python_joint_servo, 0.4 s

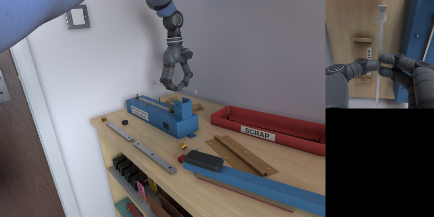R joints 120 7 -117 83 -71 31 -13, 832 70 100, 1 0 -100, -100 5 -1, 0, tips 0 -11 158, 15 9 160, -15 9 160. Torso joints 456. Camera 263 -570 339, 56 75 -35, 77 -62 -10
arm.servo_j([2.091, 0.129, -2.043, 1.452, -1.233, 0.546, -0.224])
arm.gripper.move(0.000)
arm.move_thumb(0.000, -0.011, 0.158)
arm.move_index(0.015, 0.009, 0.160)
arm.move_middle(-0.015, 0.009, 0.160)
torso.move(0.456)

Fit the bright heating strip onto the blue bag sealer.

arm.servo_j([2.121, 0.213, -1.963, 1.700, -1.239, 0.499, -0.048])
arm.move_thumb(0.000, -0.009, 0.157)
arm.move_index(0.015, 0.007, 0.159)
arm.move_middle(-0.015, 0.007, 0.159)
